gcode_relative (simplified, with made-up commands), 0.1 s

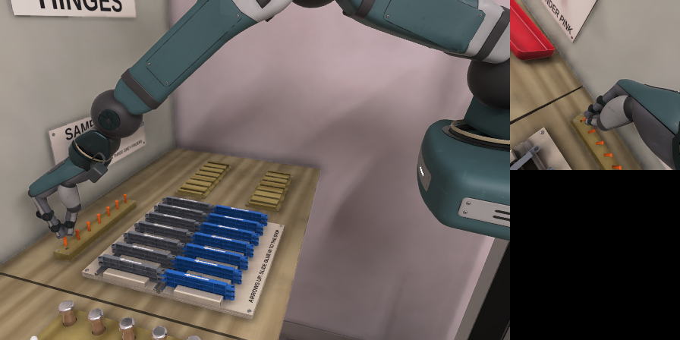R 709 309 59, 0 0 -100, 91 41 0, 0, tips 15 40 125, 24 49 125, 7 52 126. Base. Camera 215 647 414, 34 -85 -41, -92 -39 4

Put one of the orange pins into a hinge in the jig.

G91 G1 X-3.7 Y0.1 Z11.4 A0.0 B0.0 C0.0 S0.5
